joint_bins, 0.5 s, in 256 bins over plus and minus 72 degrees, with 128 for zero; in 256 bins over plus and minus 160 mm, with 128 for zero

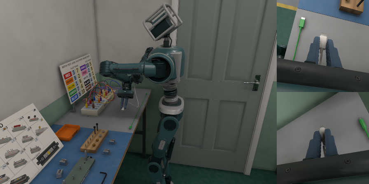R joints 84 62 -119 132 45 -110 1, 317 -382 125, 13 -72 -69, -95 11 -29, 10. L joints 91 9 -121 114 89 -103 16, 298 146 115, 0 68 -73, 100 0 0, 15. Torso joints 495. Base. Camera -80 1369 711, 20 -91 -36, -98 -21 0

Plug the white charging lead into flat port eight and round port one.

140 116 155 116 148 143 151 1 140 147 154 115 133 144 92 0 127 128 128 128
